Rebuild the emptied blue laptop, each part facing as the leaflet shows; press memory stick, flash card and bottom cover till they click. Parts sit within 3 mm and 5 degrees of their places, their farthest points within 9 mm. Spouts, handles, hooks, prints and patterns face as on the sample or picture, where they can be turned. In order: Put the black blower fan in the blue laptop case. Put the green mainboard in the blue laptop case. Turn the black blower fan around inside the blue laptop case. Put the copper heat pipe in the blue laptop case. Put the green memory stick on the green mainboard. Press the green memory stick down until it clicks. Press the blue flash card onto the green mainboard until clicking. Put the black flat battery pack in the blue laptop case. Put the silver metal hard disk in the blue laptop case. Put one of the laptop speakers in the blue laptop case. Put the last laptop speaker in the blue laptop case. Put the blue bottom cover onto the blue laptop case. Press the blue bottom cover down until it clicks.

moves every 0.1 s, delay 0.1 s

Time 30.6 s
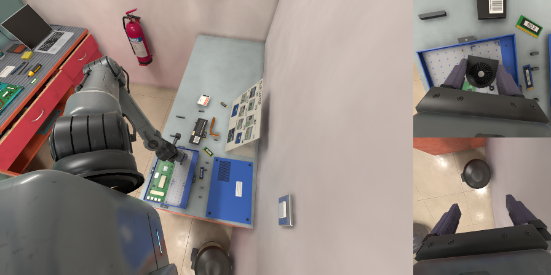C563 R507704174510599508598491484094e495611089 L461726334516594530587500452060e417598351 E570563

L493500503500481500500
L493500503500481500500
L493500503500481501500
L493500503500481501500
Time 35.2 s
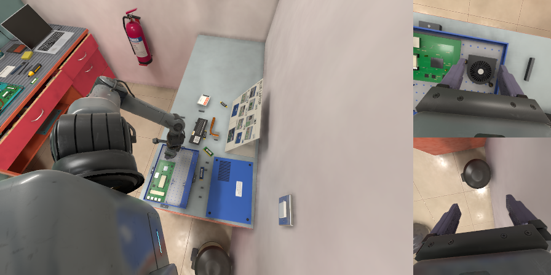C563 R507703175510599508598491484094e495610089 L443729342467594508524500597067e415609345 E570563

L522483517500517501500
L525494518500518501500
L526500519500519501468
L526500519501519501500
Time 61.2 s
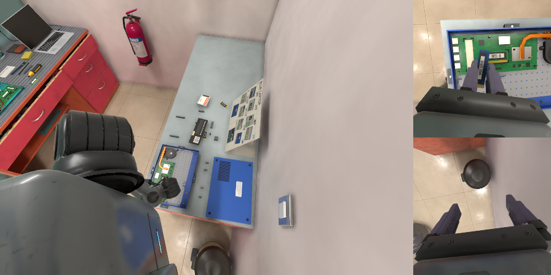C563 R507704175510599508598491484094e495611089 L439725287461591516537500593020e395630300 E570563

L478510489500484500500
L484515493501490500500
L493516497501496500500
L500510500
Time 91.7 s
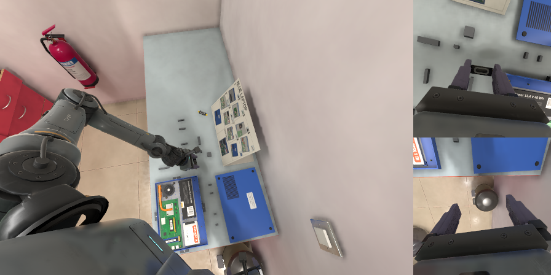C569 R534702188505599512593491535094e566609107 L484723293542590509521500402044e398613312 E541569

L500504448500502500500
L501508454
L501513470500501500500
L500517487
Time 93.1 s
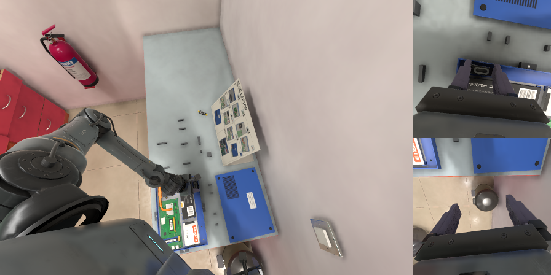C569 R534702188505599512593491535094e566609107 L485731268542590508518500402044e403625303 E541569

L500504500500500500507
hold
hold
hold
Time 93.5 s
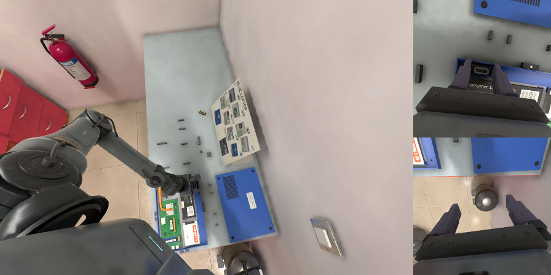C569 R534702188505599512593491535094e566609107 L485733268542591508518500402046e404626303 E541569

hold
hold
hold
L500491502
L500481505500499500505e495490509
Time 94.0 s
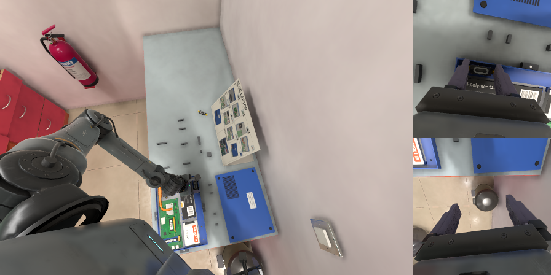C569 R534702188505599512593491535094e566609108 L485731268542591507518500402051e403625303 E541569

L501475517500496499500e492484512
L503475531500493499500
L504484544501490499500
L504495551501488499500
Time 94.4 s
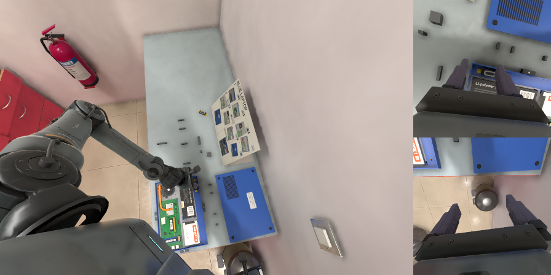C569 R534702188505599512593491535094e566609107 L486722280542590512528500404056e399618308 E541569

L504499554500487499500
L504500556500486499500
L504500555501486499500
L504500554501487500500
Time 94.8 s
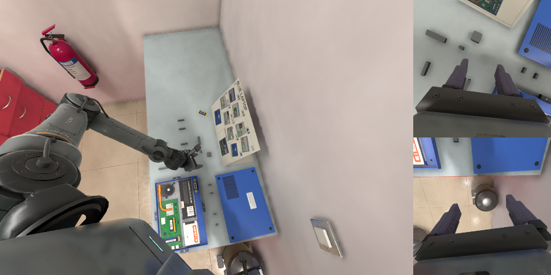C569 R534702188505599512593491535094e566609107 L487722304540589521547500412056e399614311 E541569

L504500554501487500500
L504500555501487499500
L504500554501487499500
L504500554501487499500
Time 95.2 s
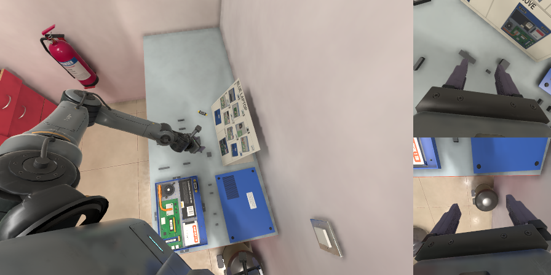C569 R534702188505599512593491535094e566609107 L488722326536589529562500421056e401613313 E541569

L504499554501487499500
L504499554501487499500
L503500554501487499500
L503500554501487499500
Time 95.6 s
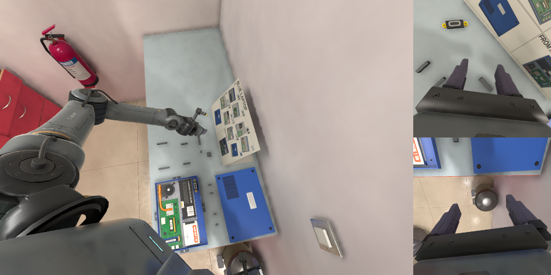C569 R534702188505599512593491535094e566609107 L490722353530588538578500437056e408614315 E541569

L503500554501487500500
L504500553501487499500
L503507547501488499500
L502515539500490500500
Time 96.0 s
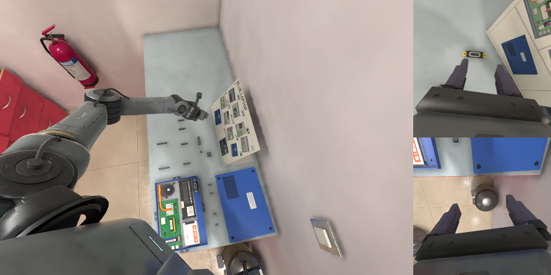C569 R534702188505599512593491535094e566609107 L491722373525587543587499452056e416616316 E541569

L502519523500494500500
L501517508
L499512501
hold
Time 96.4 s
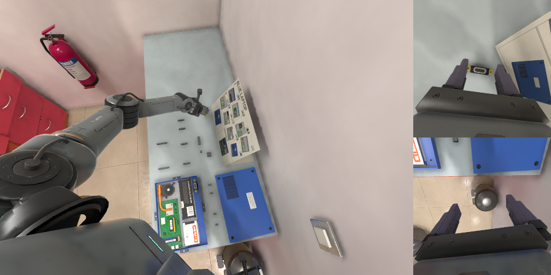C569 R534702188505599512593491535094e566609108 L492730382521587545591499458056e430620315 E541569

hold
hold
L499507498501500500500
L499513497
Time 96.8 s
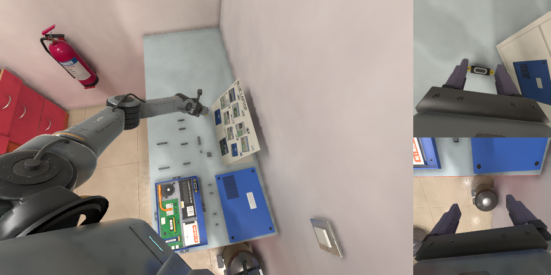C569 R534702188505599512593491535094e566609107 L492731382521586545591500458056e431622314 E541569

L499514497
L500510500
L500506501
hold
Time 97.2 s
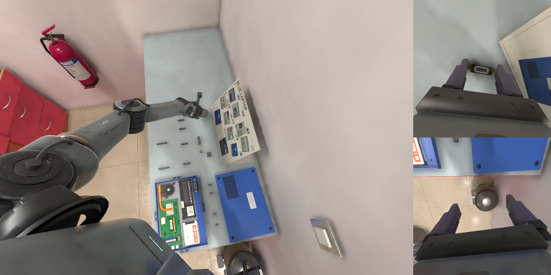C569 R534702188505599512593491535094e566609107 L491736381521586546591500458056e435624312 E541569

hold
L500499500500501500479
hold
L500500500
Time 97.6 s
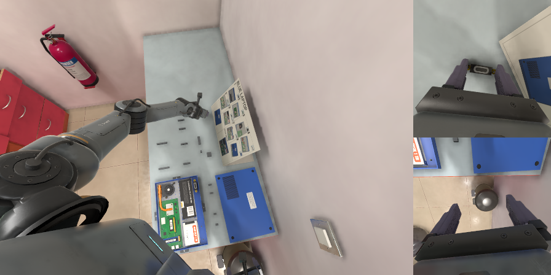C569 R534702188505599512593491535094e566609107 L491736381522586545590500457056e435624312 E541569

hold
hold
hold
hold
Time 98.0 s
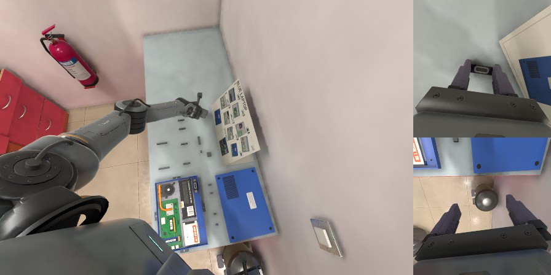C569 R534702188505599512593491535094e566609107 L491736381522586545590500457045e435624312 E541569

hold
L500492500
L500482499
L499472492500501501500
L500467481500503500500
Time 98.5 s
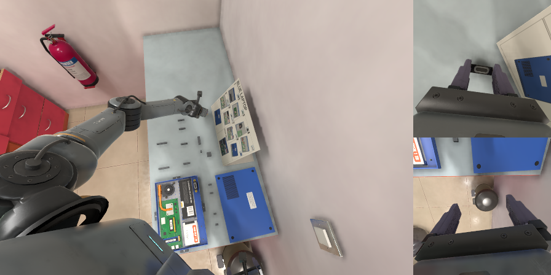C569 R534702188505599512593491535094e566609107 L492729380521586546590500457045e427620315 E541569

L500475466500506500500
L500488454500508500500
L501497446500509500500
L501500445500509500500
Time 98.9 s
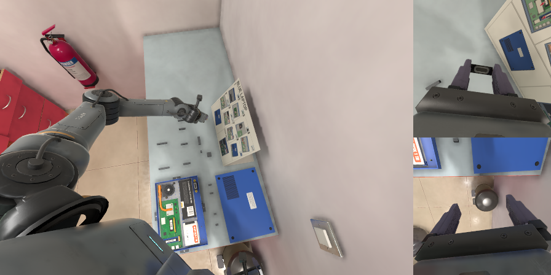C569 R534702188505599512593491535094e566609107 L492721364525586544586501449045e415616316 E541569

L501501446499508500500
L501501446499508500500
L501501446500509500500e490499497
L501501446500509500500
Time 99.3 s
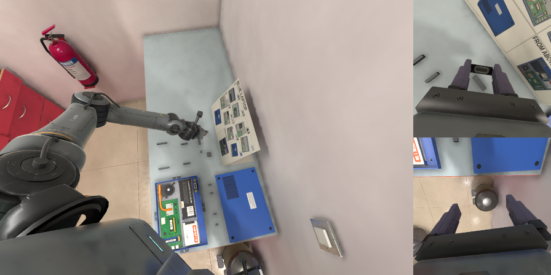C569 R534702188505599512593491535094e566609107 L492721340531587540579500438045e407616314 E541569

L501501447500509500500
L500501447500509500500
L501501446500509499500
L501500446500509500500
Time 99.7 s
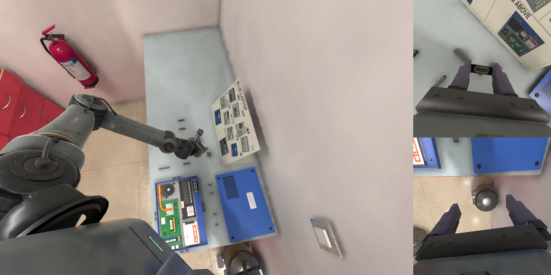C569 R534702188505599512593491535094e566609107 L493722313537586534568500427045e404617311 E541569

L501500446500509500500
L501501446500509500500
L501501446500509500500
L501500446500508500500
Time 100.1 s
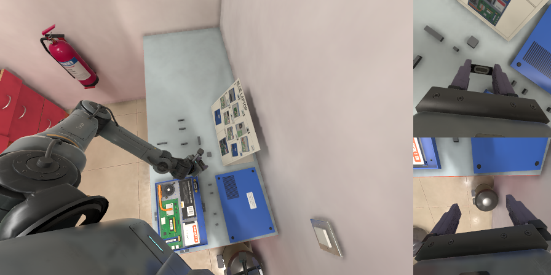C569 R534702188505599512593491535094e566609107 L493722292540587530559501419045e405621308 E541569

L500500446500508500500
L500501446500509500500
L500501446500509500500
L501500446500509500500
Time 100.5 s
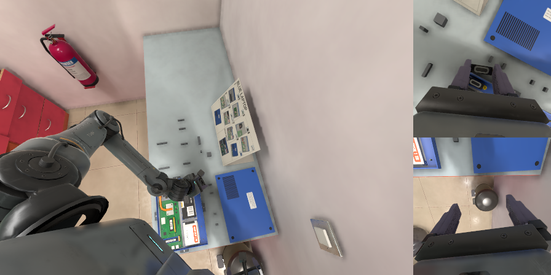C569 R534702188505599512593491535094e566609107 L493722266544587524546501411045e411630301 E541569

L501500446500509500500
L500501446500509500500
L500501446500508500500
L501500446500508500500
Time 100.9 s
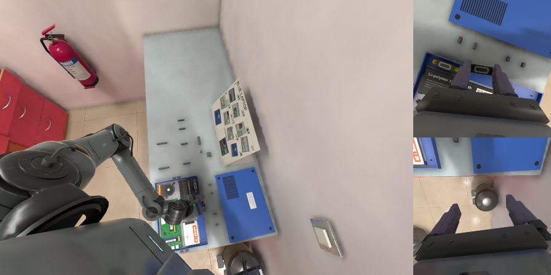C569 R534702188505599512593491535094e566609107 L494722245547587518535501406045e417636295 E541569

L500500446500509500500
L500501447500509500500
L500507451500508500500
L500512459500506500500
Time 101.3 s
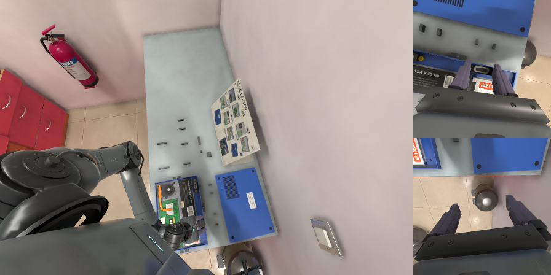C569 R534702188505599512593491535094e566609107 L494723221549587512523501403045e426644283 E541569

L500516475499504500500
L500517490499502500500
L499511500
hold
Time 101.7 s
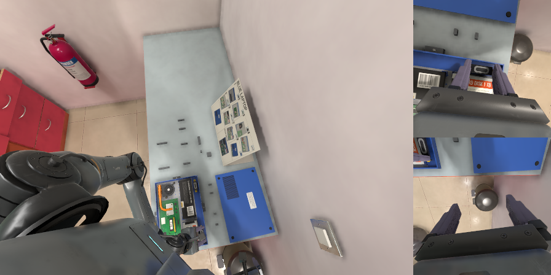C569 R534702188505599512593491535094e566609107 L494729212549586509518500402045e429648274 E541569

hold
hold
L501503501
L502507501
L502507500
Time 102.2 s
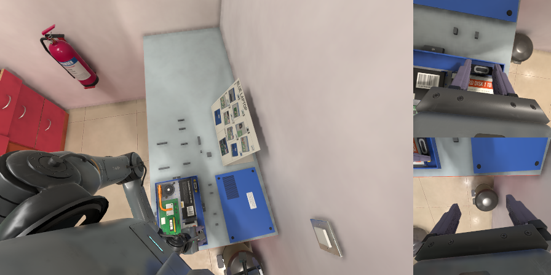C569 R534702188505599512593491535094e566609107 L494730212549587509518500402045e428648274 E541569

L501506500500500500510
L500503500500500500506
L500501500
hold
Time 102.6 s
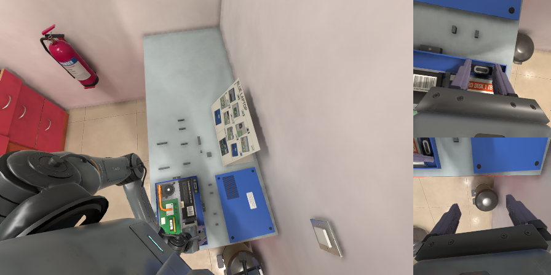C569 R534702188505599512593491535094e566609107 L495732212549587509518500402047e428648273 E541569

hold
hold
hold
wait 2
R501501502500503501500 L501490501
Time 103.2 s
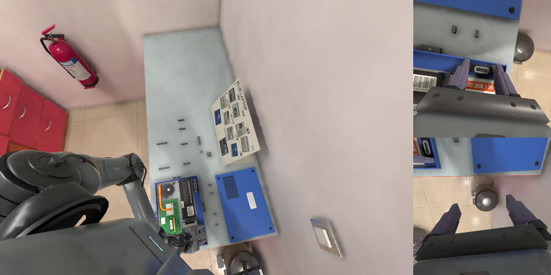C569 R534702188505599512593491535094e566609107 L495733212549587509518500402051e428648273 E541569

R503503504500507501500e497506503 L503480504500500500540
R504506507499512502500 L511476516500500499540
R506507510499515502500 L520478528499499499540
R506508511499517503500 L528486538499499499540
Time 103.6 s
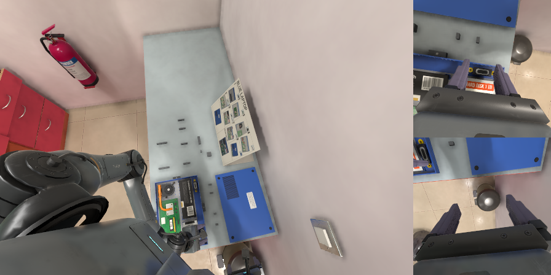C569 R535703190504599511597493522094e561614108 L498724217550586509518500402061e429645281 E541569

R508508510498518503500 L531495542499499499500
R508508509498518503500 L533499544499499499500
R506508509499517502500 L533499545498499499500
R506508510499517502500e465521510 L533499545498500498500
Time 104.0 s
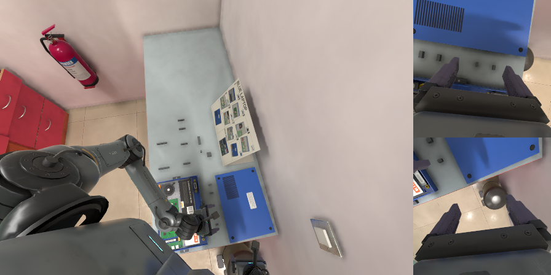C569 R538707194503600508600497498094e549622109 L510722233551586509519498402093e427641288 E541569

R508508511499518503500 L532500544499500498500
R506509510500518503500 L532500545499499499500
R507508510500517503500 L533500544498499499500
R508507510500517503500 L534499544
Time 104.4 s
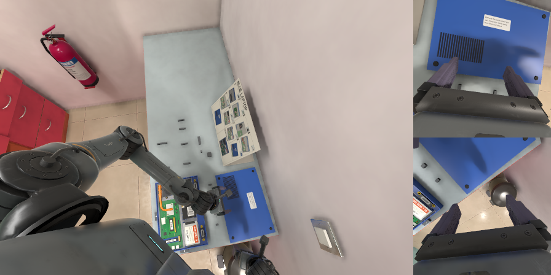C569 R541711199500600507595502468094e531632116 L526722255553585507521496402093e428637296 E541569

R506508512500518503500 L532500544499499499500
R507508511500518502500e479512517 L530505541499499499500
R507507511500518502500e481510516 L527510535499500499500
R506508511501518503500e485509515 L516514522499500499500
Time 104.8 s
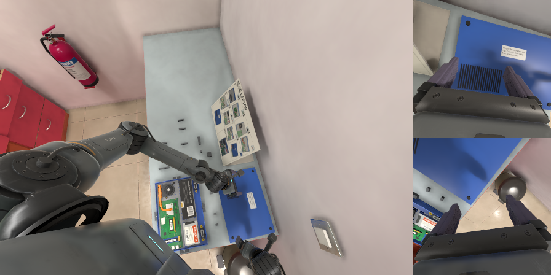C569 R544714204498600507584506447094e524637122 L538723272554584506521494403093e433636298 E541569

R508508511501517503500e488508514 L506516509
R507508510501517502500e490506513 L500512501
R507507511502518502500e492505510 L500504499
R507507512502518502500e494504509
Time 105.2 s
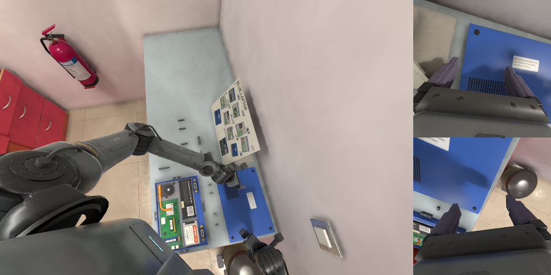C569 R547717209496599509567510426094e518640129 L543728278555584505521492403093e438636297 E541569

R508507512502517502500e495504509
R508508511502517502500e496504509
R508508511502518502500e496504508
R507510511502518502500e498503507
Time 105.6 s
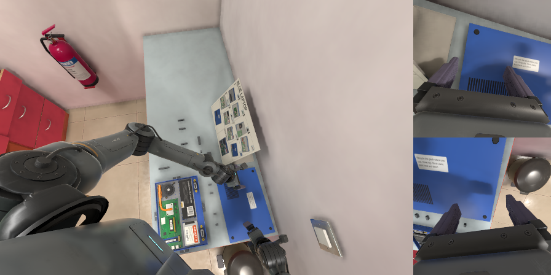C569 R551721214495599514541515410094e514643134 L543728278555584506521493403093e438636297 E541569

R507513510502516502500e500503506
R505516507501510501500e505502503
R502517503500505500500e508501499
R501511500
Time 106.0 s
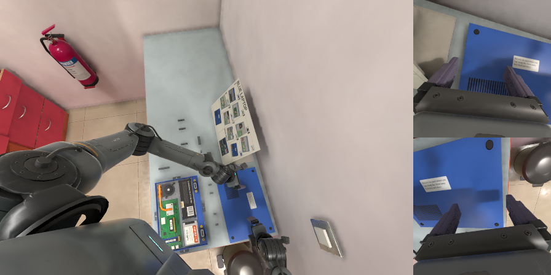C569 R553727218496598517522517404094e515644137 L543728278555584506521493403093e438636297 E541569

hold
R500500500
hold
R500501500 L500501500
R499506499 L499507500
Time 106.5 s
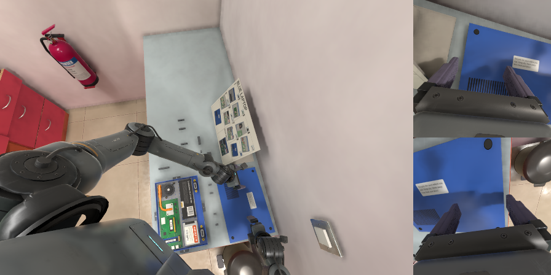C569 R553729218496599517521517404094e517644136 L543728278555584506521493403093e438636297 E541569

R499511499501499500500 L498513499
R499512499 L498513498
R500510500 L499510499
R500505502 L500506499
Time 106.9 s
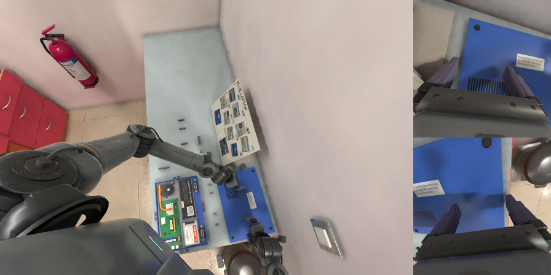C569 R553734218496598517522518404094e519644136 L542733278555584506521493403093e440637295 E541569

R499501503 L501502497
R498500503 L501500496
R499500504 L501500496
R499500505 L501500495
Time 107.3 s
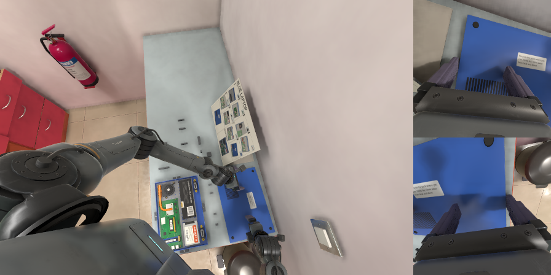C569 R552735219496598517522518404094e520644136 L542734277555584506521493403094e440638294 E541569

R499500507 L501500494
hold
hold
R499491506 L501492493
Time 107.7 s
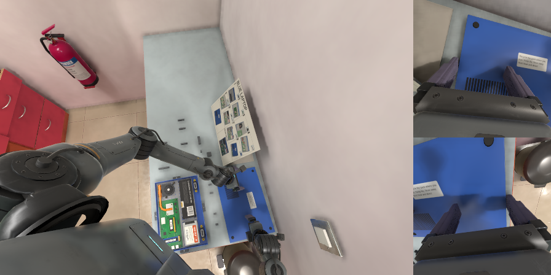C569 R552735219497599515522516404094e520645137 L542734277554584507522494403094e440638294 E541569

R498483506 L500483493
R495478506e486497499 L498477493
R490477505e483496497 L493477492
R480482503 L484482490
